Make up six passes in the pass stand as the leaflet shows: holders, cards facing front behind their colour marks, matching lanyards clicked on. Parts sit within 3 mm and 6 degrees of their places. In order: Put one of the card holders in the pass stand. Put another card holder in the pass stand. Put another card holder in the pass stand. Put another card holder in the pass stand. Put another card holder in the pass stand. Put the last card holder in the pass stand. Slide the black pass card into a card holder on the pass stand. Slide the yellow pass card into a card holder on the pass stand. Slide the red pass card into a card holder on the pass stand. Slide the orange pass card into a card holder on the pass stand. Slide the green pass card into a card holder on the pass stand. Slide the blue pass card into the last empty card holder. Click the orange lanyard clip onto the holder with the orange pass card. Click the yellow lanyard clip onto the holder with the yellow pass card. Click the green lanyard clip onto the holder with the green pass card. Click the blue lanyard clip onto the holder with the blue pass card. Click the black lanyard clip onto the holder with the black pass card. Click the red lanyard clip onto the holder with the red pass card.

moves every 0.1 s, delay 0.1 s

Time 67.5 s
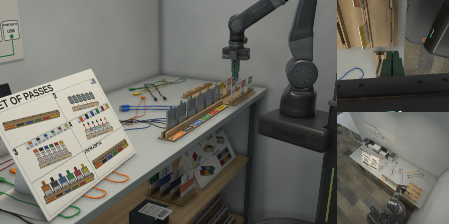C518 R573596677500600501590500457001e636476650

R477486456499493501500
R476486457499494500500
R474486458499495500500
R473487458499497500500
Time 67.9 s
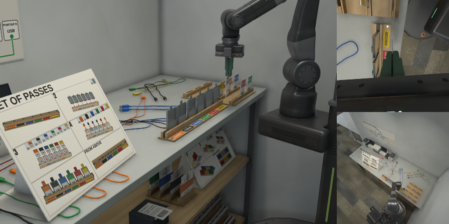C518 R562589656500600501594501467001e636476650

R472487459
R471487459
R470488460499501500500
R469488461499502500500
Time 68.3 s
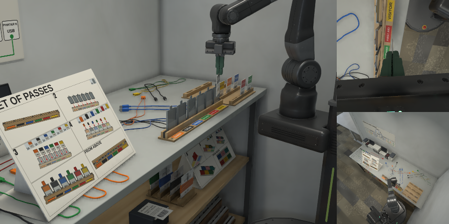C518 R549583638500600501595500467001e627476647

R467488462499503500500
R467489463499505500500
R466490463499506500500
R465491464499506501500
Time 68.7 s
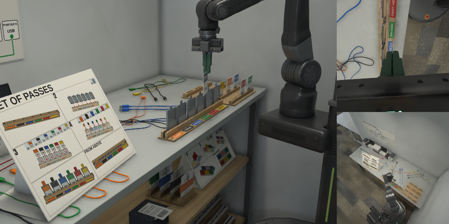C518 R537579623500600500593500462001e618477642

R465492466499507501500
R465494468499507501500
R470499472500506500500
R478503478500505499500
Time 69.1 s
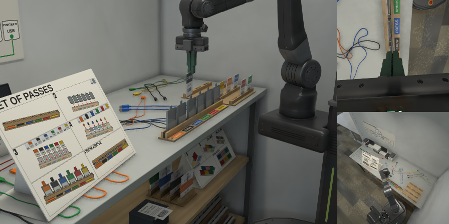C518 R520576606500600500588500452001e602483632

R488503489500503500500
hold
R501499501
hold
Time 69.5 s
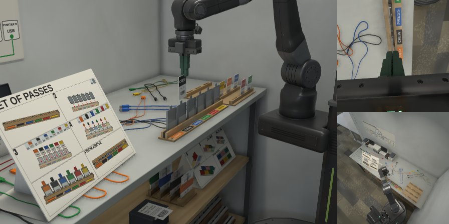C518 R516577603500600500586500450001e598485629

hold
R501503500498501501500
R501506500496501503500
R501508501
R500510502
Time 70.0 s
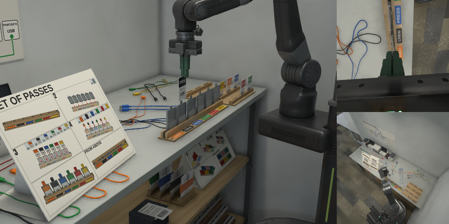C518 R516579603498600497586500449001e599484630

R500512501
R501513501
R501517501
R500524501
